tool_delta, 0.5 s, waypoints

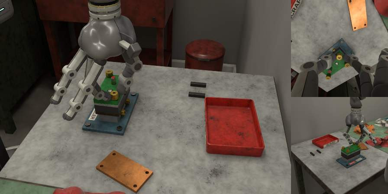R -82 406 566, 0 100 0, -82 0 -57, 17, tips 0 -22 175, 30 119 162, 0 19 178, -30 122 159. Base. Camera 512, -2 60 80, 100 3 0

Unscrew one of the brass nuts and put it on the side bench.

R500500500500500458483t500510496i500497503m500482493r500496503 B500500500
